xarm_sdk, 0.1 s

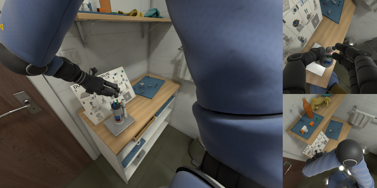R 603 -96 239, 17 -62 -77, -65 -66 38, 22, tips 0 -25 177, 15 23 178, -15 16 178. Base. Head -27 37. Camera 133 -42 569, 71 -36 -60, -46 -89 0
arm.set_servo_cartesian([602.8, -96.4, 239.0, 153.5, -30.9, -30.1])
arm.set_gripper_position(123)
arm.move_thumb(0.0, -24.7, 176.7)
arm.move_index(15.2, 23.1, 177.9)
arm.move_middle(-15.2, 16.3, 177.9)
base.move(0.0, 0.0, 0.0)
head.move(-27.1, 36.5)

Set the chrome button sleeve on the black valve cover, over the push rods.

arm.set_servo_cartesian([602.4, -95.7, 240.7, 153.6, -31.0, -30.3])
arm.set_gripper_position(136)
arm.move_thumb(0.0, -24.5, 176.2)
arm.move_index(15.2, 23.0, 178.0)
arm.move_middle(-15.2, 22.0, 177.9)
base.move(0.0, 0.1, 0.0)
head.move(-27.0, 36.5)
